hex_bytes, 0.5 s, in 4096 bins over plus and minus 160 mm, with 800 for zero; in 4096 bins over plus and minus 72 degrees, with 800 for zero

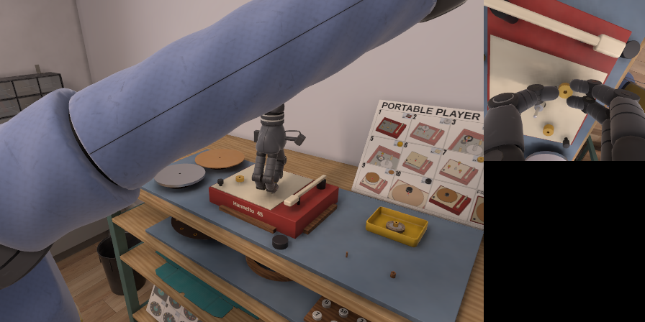R 69 418 817, 0 100 -1, -44 -1 -90, 14, tips 0 -20 158, 15 18 161, -15 15 160. Base. Camera 506, -1 39 92, 100 3 0

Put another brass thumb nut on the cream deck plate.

8087DF855800800800FF2800800800800800800800800800800800800
